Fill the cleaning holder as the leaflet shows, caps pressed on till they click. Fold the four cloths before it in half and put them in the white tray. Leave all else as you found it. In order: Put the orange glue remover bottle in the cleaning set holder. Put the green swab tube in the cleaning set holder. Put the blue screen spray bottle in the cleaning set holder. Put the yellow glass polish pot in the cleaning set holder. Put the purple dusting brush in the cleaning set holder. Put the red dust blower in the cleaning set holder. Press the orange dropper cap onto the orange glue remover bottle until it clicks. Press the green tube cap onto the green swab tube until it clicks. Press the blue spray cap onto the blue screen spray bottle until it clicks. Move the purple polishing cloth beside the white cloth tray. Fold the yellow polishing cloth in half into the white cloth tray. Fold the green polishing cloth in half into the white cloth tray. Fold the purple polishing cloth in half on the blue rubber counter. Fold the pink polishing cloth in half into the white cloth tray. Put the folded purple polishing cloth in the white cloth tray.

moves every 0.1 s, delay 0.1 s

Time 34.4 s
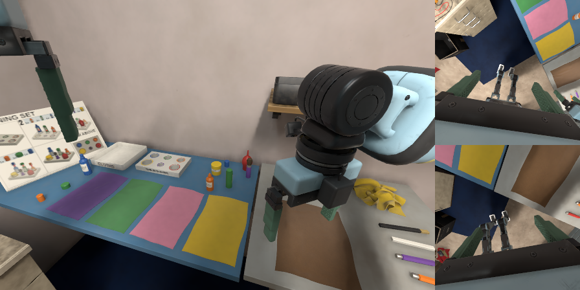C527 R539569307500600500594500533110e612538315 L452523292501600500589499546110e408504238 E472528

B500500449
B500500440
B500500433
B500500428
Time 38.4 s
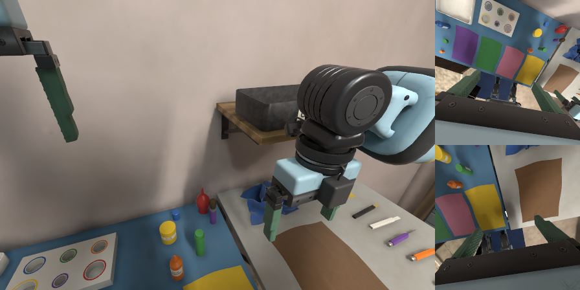C527 R539569307500600500594500533110e614538314 L452523292501600500589499546110e410504239 E472528

B513513501
B510509501
B506506500
hold
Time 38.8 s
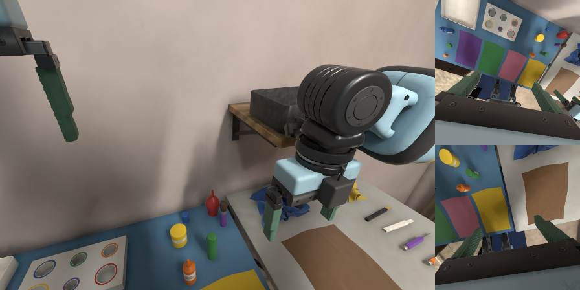C527 R539569307500600500594500533110e613538314 L452523292501600500589499546110e409504239 E472528

hold
B501501500
B502502500
B503503500
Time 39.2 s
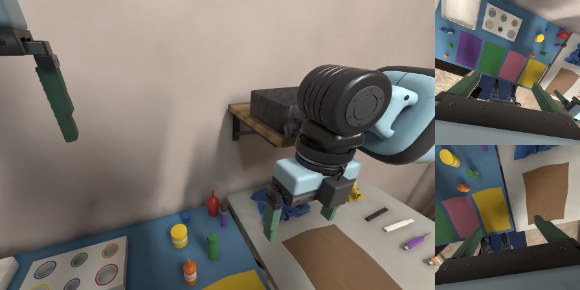C527 R539569307499600500594501533110e612538314 L452522292500600500589499546110e408504239 E472528

B504503500
B504504500
L500500500 B505505500
B505505500
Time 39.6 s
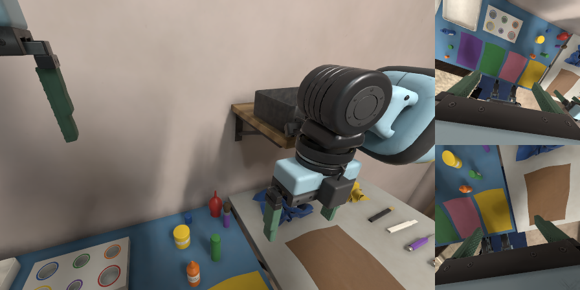C527 R539569307500600500594501533110e613538314 L452523292501600500589499546110e408504239 E472528

B506506500
B506506500
B506507500
B507507500
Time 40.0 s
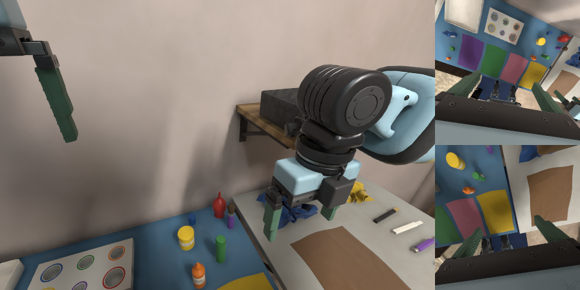C527 R539569307500600500594500533110e613538314 L452523292501600500589499546110e408504239 E472528

B507507500
B507507500
B507508500
B508508500
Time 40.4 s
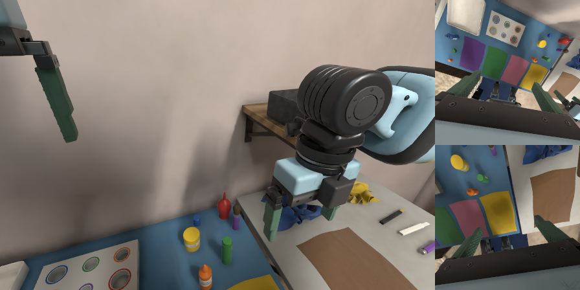C527 R539569307500600500594500533110e613538314 L452523292501600500589499546110e408504239 E472528

B508507501
B508507501
B507507500
B507507499
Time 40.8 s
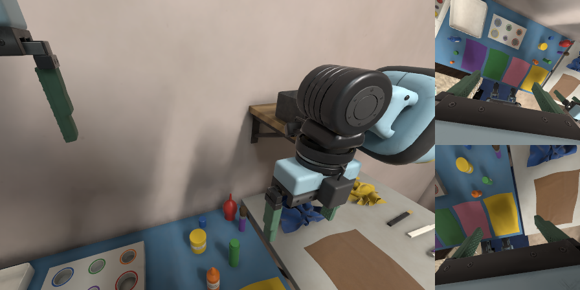C527 R539569307500600500594500533110e613538314 L452523292501600500589499546110e408504239 E472528

B507507500
B506507500
B506506500
B505505500
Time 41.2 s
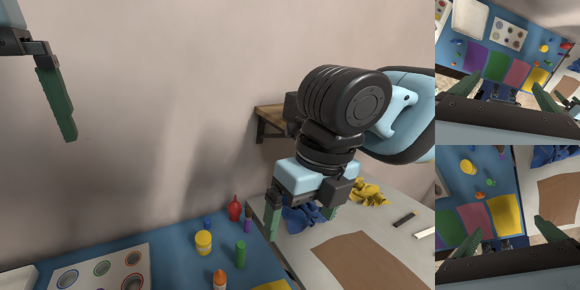C527 R539569307500600500594500533110e613538314 L452523292501600500589499546110e408504239 E472528

B505505500
B504505500
B504504500
B503503500
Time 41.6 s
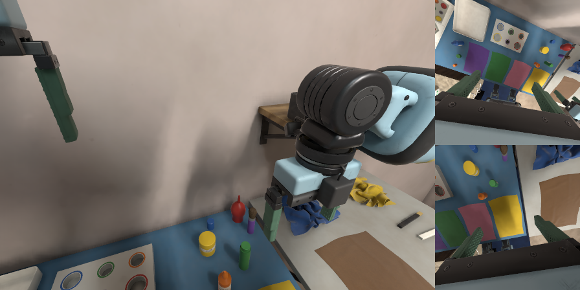C527 R539569307500600500594500533110e613538314 L452523292501600500589499546110e408504239 E472528

B502502500
B502501500
hold
hold
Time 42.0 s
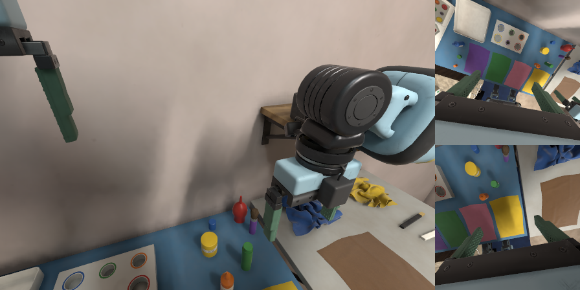C527 R539569307500600500594500533110e613538314 L452523292501600500589499546110e408504239 E472528

B500501500
hold
B502502500
B503502500
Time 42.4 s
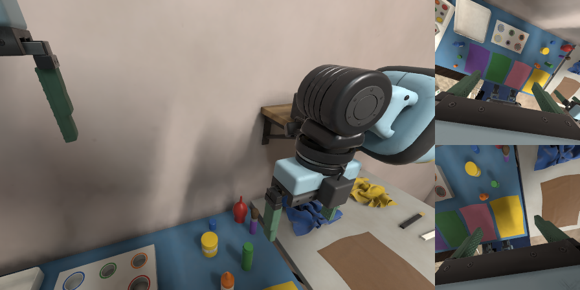C527 R539569307500600500594500534110e613538314 L452523292501600500589499546110e408504239 E472528

B503503500
B503503500
B503503500
B503503501
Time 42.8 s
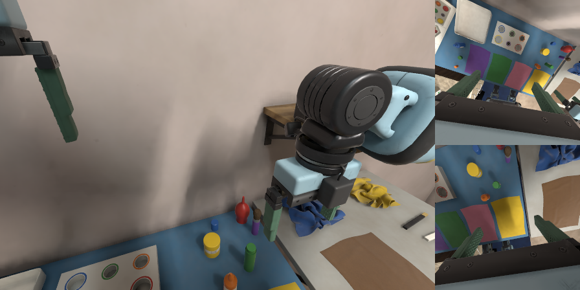C527 R539569307500600500594500533110e613538314 L452523292501600500589499546110e408504239 E472528

B503504501
B504504500
B504504499
B503503500
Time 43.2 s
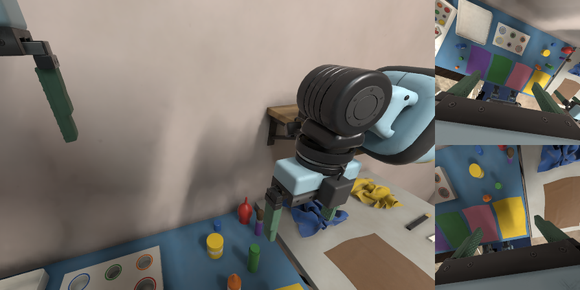C527 R539569307500600500594500533110e613538314 L452523292501600500589499546110e408504239 E472528

B503503500
B503503500
B502503500
B502502500
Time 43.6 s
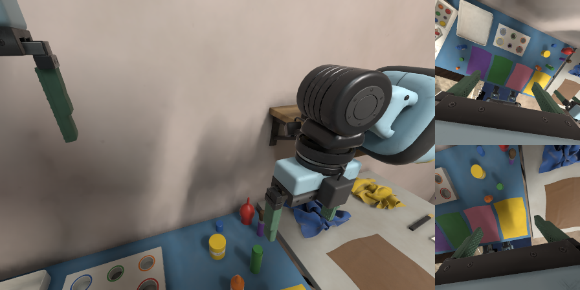C527 R539569307500600500594501534110e612538314 L452523292501600500589499546110e408504239 E472528

hold
hold
hold
hold
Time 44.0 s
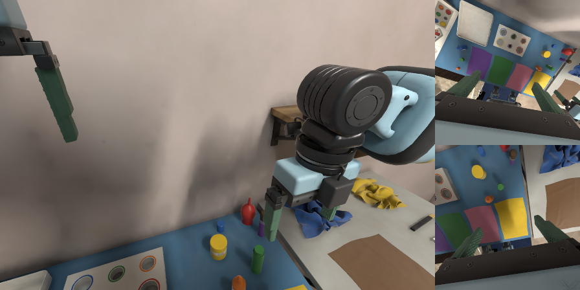C527 R539569307500600500594501533110e613538314 L452523292501600500589499546110e408504239 E472528

hold
hold
E506509
E522532
E544563
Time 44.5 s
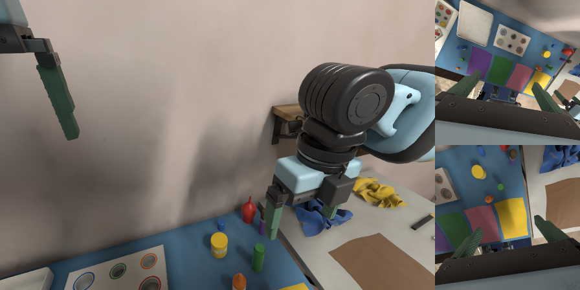C528 R540568307500600500594500533110e613537314 L452522293501600500589499546110e408504240 E472528

E562587
E567594
E556578
E535548
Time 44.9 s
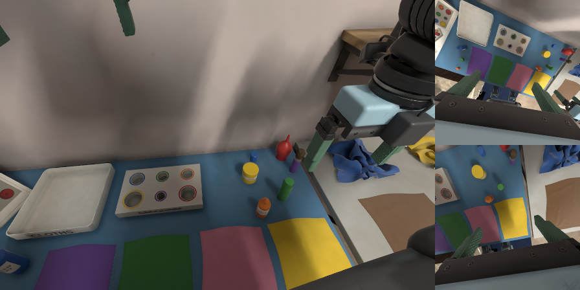C548 R558561299500600500600500508110e631530287 L470515307501600500598499522110e414497267 E487549

hold
hold
hold
hold
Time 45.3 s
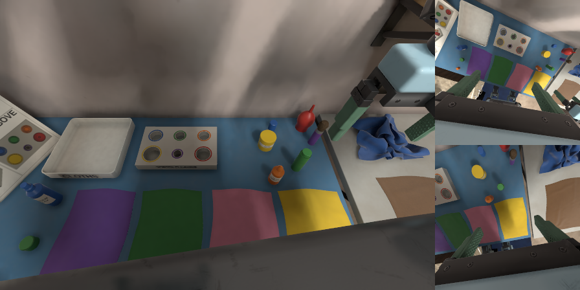C555 R564559295500600500600500499110e635528277 L476513311501600500599499513110e417495277 E492556

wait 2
R497503501500500500496 L497503499500501500500
R494507503500500500486 L494506498e491499495
R488513506 L488511496500503500500e484498491
R483519508500500500486 L483516494500505500500e477500489
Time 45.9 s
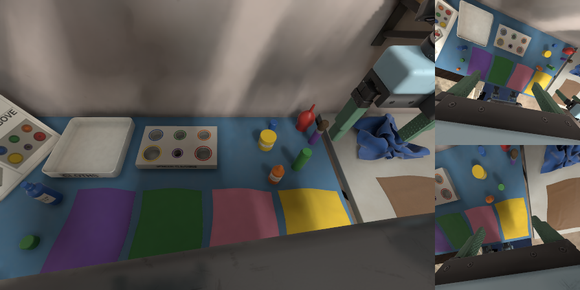C555 R563561296500600500600500499096e634529278 L475515311501600500599499512110e415495276 E492556

R479526510 L476523492500506500500e470508490
R476530511500500500488 L471527490500507500500e466517491
R500500501500500500500 L500500501500500500500
hold
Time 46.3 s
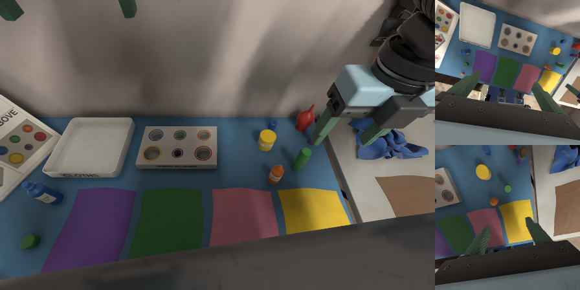C555 R557568299500600500600500499070e631531284 L466524308501600501600499504110e403498272 E492556

hold
hold
hold
R500501500
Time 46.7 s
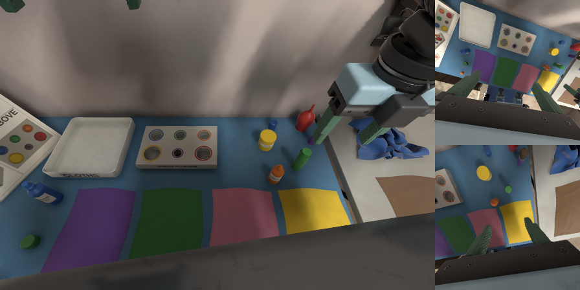C555 R557567299499600501600501499070e631531283 L469521309500600501600500506110e407497273 E492556

R500500499
R501500497
R502498493
R503497489 L500500500
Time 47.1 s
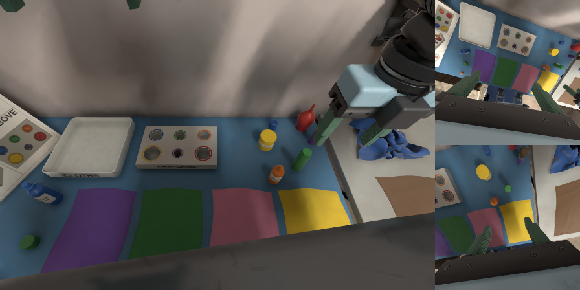C555 R557567298499600500600501499070e631530283 L469521309500600500600500506110e407496273 E492556

R504496485
R504496483
R504496485
R503497488
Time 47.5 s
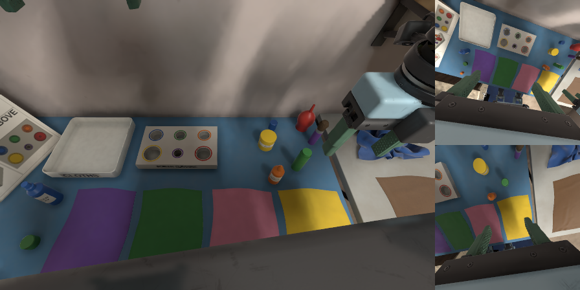C555 R558566292499600501600501499070e633530280 L469521309500600501600500506110e407496273 E492556

R502498492
R502499495
R501499497
R500500499
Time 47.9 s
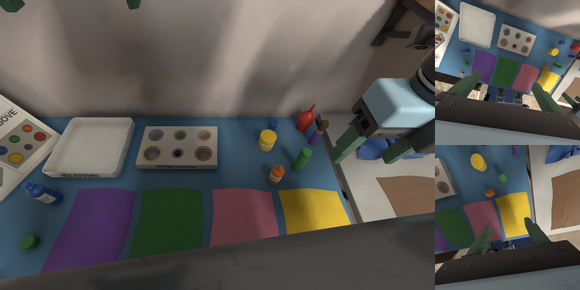C555 R560565288499600501600501499070e634529279 L469521309500600501600499506110e407496273 E492556

hold
hold
B500500498
B500500489
B500500473
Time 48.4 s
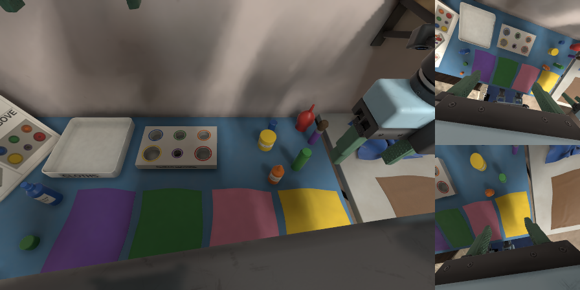C555 R560565288499600500600501499070e634529279 L469521309500600500600500506110e407496273 E492556

B500500456
B500500444
B500500440
B500500442
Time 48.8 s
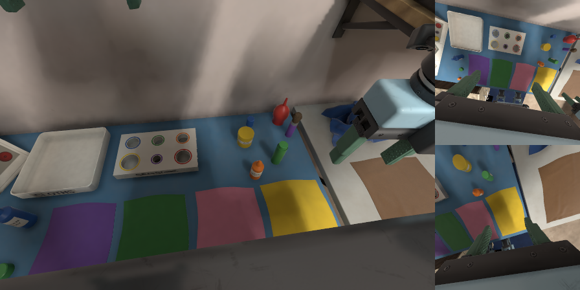C555 R560565288499600500600501499070e634529279 L469521309500600500600499506110e407496273 E492556

B500500451
B500500466
B500500485
B500497498
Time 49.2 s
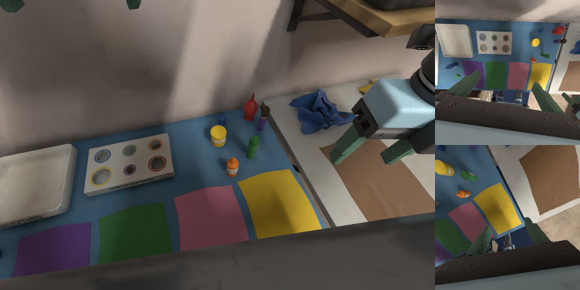C555 R559565288499600501600501499070e634529279 L469521309500600500600500506110e407496272 E492556

B500492502
B501485501
B501479500
B501474500
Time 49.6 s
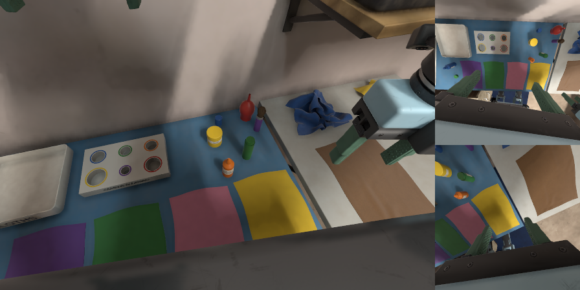C555 R560565288500600501600500499070e635529279 L469521309501600501600499506110e408496273 E492556

B500470500
B501467500
B501466500
B501466500
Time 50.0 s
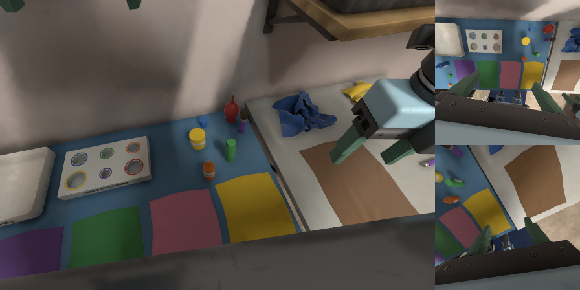C555 R560565288499600501600501499070e632529279 L469521309501600501600499506110e405496273 E492556

B501466500
B501468500
B501472500
B501476501
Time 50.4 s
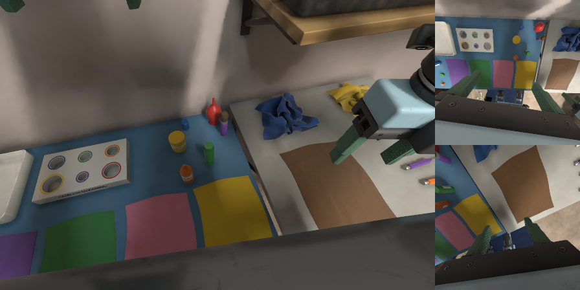C555 R559565288499600500600501499070e632529278 L469521309500600500600500506110e405496273 E492556

B500481501
B500486500
B500493500
hold
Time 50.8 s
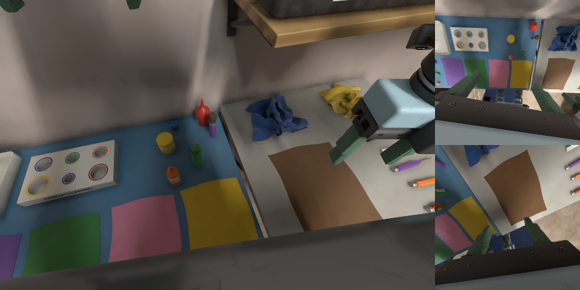C555 R559565288499600500600501499070e633529279 L469521309500600501600500506110e406496273 E492556

hold
hold
hold
hold
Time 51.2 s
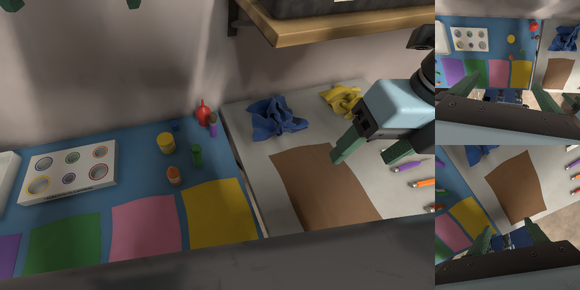C555 R560565288499600500600501499070e634529279 L469521309501600501600499506110e407496273 E492556

L501504500
L501510499500500500490
L501520499
L503528499500499500486
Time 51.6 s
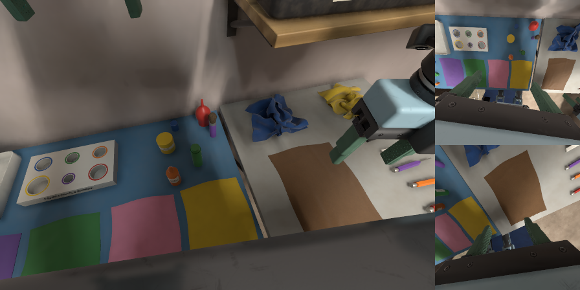C555 R560565288499600500600501499070e634529279 L469524309501600501600499506100e407497273 E492556

L504537499
L505543498500499500490e493516505
L505545498e493517505
L505545498500500500492e495518506
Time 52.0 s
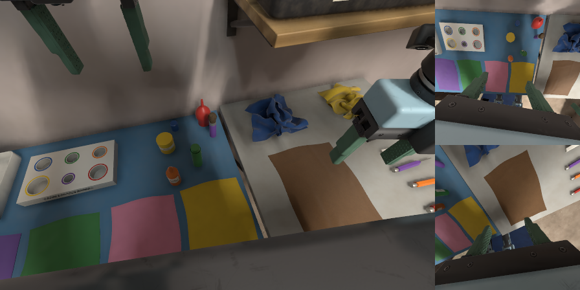C555 R560565288499600500600501499070e634529279 L471541308500600501600500508080e403504275 E492556

L505544498e496520507
L504542498500499500494e497517506
L504541498
L504540498500499500497
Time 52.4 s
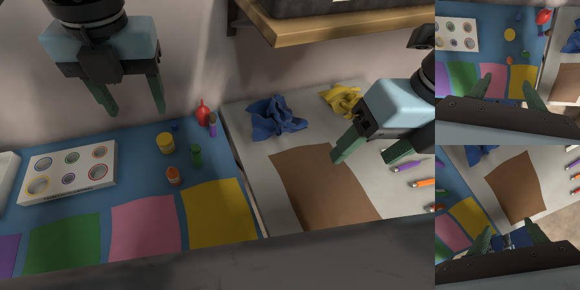C555 R560565288499600501600501499070e634529279 L473560307500600500600500509066e402512278 E492556

L503538498
L503536498
L503535499
L503533499e503514505
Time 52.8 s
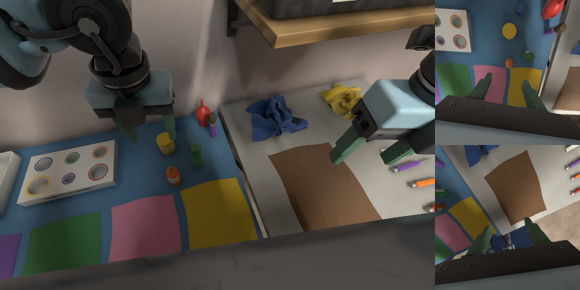C555 R560565288499600500600501499070e634529279 L475577306500600500600500509063e401520281 E492556

L503532499e501514504
L502530499500500500500e502513505
L502528498
L502525498
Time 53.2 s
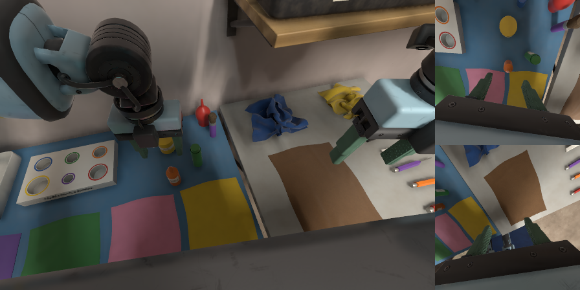C555 R560565288499600500600501499070e634529279 L476589306500600500600500509063e402527283 E492556

L501521499
L500516500
L501510500
L501506500
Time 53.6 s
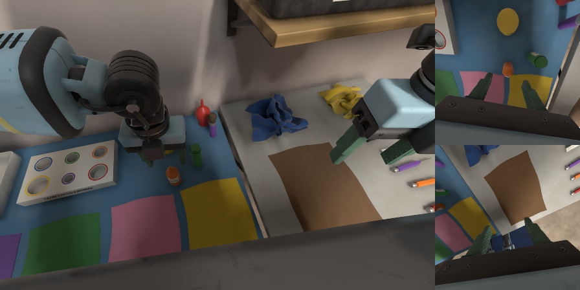C555 R560565288499600500600501499070e634529279 L476598305500600500600500509063e403532284 E492556

hold
hold
hold
hold
L500502500500500500497
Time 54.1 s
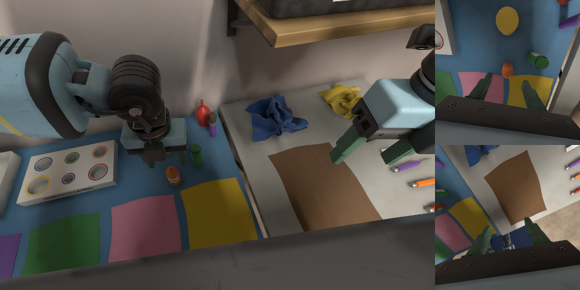C555 R560565288499600500600501499070e634529279 L476599305500600500600500509063e403532284 E492556

L500505500500500500496
L500509500
L500512500500500500497
L500516499
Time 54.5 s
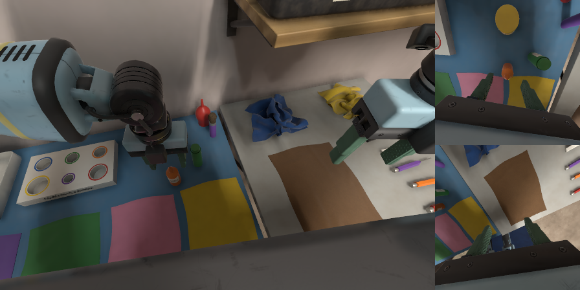C555 R560565288499600500600501499070e634529279 L476602305500600500600500509059e403534284 E492556

L500520499500500500496
L500521500
L500521500
L500518500
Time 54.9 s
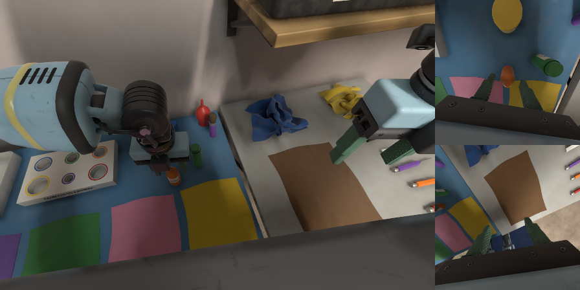C555 R560565288499600500600501499070e634529279 L476611305500600500600500509052e403538285 E492556

L500514499
L500509499
L500506500500500500497
hold
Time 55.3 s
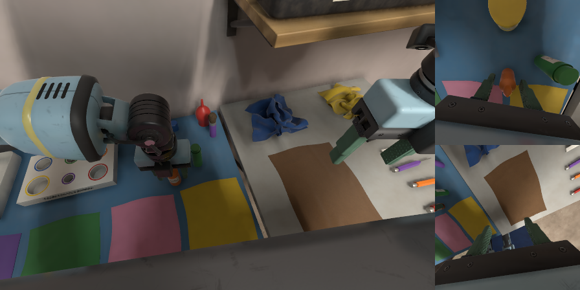C555 R560565288499600500600501499070e634529279 L476616305500600500600500509052e404542285 E492556

hold
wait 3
L500500500500500500495
hold
L500500500500500500495
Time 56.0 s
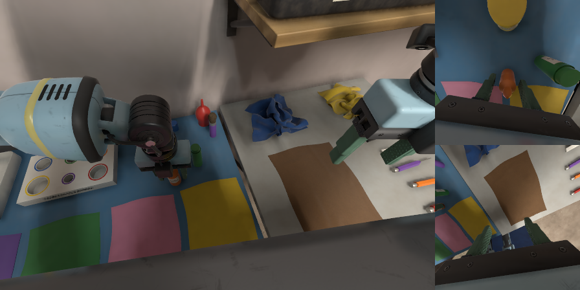C555 R560565288499600500600501499070e634529279 L476617305500600500600500509045e404543285 E492556

hold
L500500500500500500495
hold
L500500500500500500495
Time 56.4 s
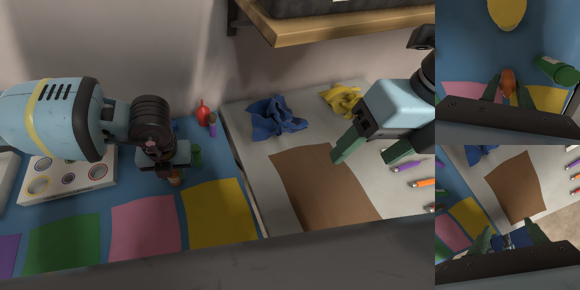C555 R560565288499600500600501499070e634529279 L476617305500600500600500509035e404543285 E492556

hold
L500500500500500500495
hold
L500500500500500500495
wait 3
L500498500e502495501
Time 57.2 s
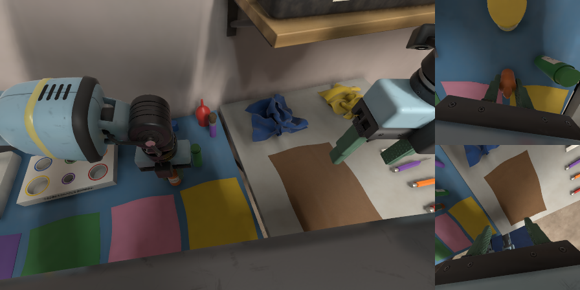C555 R560565288499600500600501499070e634529279 L476617305500600500600500509030e404543285 E492556

L500494500
L499489500
L497485501
L493483503
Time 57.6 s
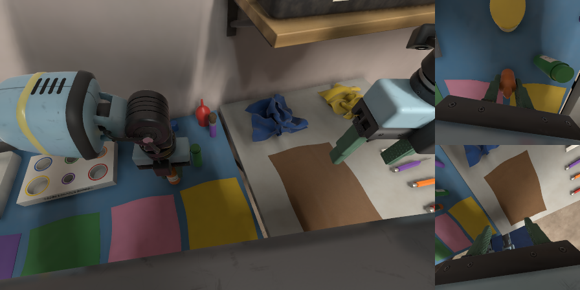C555 R560565288499600500600501499070e634529279 L476613305500600500600500509030e404540285 E492556

L487483505500499501500
L476484509500498500500
L465485513500497500500
L456488515500496500500
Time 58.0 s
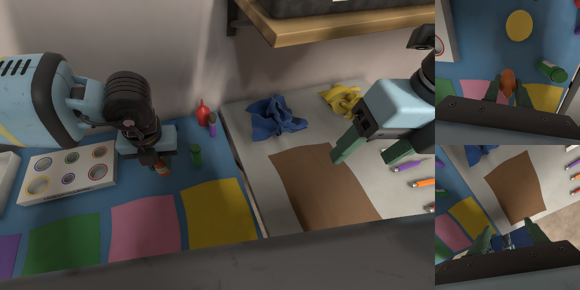C555 R560565288499600500600501499070e634529279 L468606308500600500599500511030e399536282 E492556

L452491517500495500500
L452494517499495500500e476497479
L454497515499496501500e479495480
L452500515500496501500
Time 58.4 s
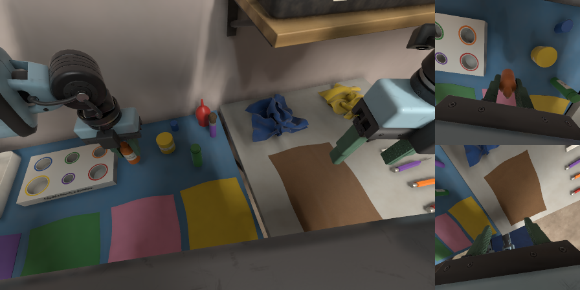C555 R560565288499600500600501499070e634529279 L448602315500600499598500518030e387535272 E492556

L449501516500495500500
L451503515500495500500
L457503513500496500500
L471505509
